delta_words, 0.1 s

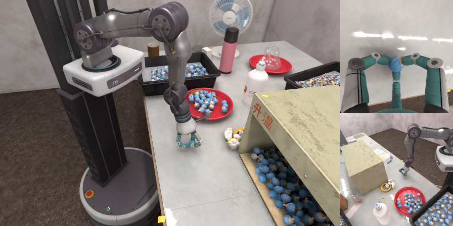R 83 616 550, 29 94 -15, -25 -8 -97, 23, tips 0 -20 111, 15 9 111, -15 9 111. Camera 646, 0 64 77, 100 1 0

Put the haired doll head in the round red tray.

R right 8 up 41 away 15 tipnear 2 ccw 1 tipright 5 close 4t500501500i498499499m502498499
